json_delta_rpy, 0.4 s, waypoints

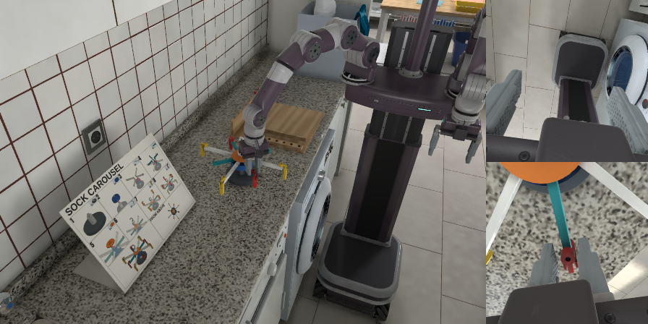R 486 -446 111, 0 -1 -100, -69 73 0, 25. L 383 156 280, 0 0 -100, 0 -100 0, 94. Base. Camera 1531 -48 971, -74 -31 -59, -39 92 0

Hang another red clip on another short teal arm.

{"right": {"position": {"x": 0.8, "y": -0.4, "z": 18.5}, "rotation": {"roll": -0.1, "pitch": 0.0, "yaw": 0.0}}, "left": {"position": {"x": -0.2, "y": 0.0, "z": 0.1}}, "base": {"forward": 0.1, "left": 0.0, "turn_left": 0.0}}
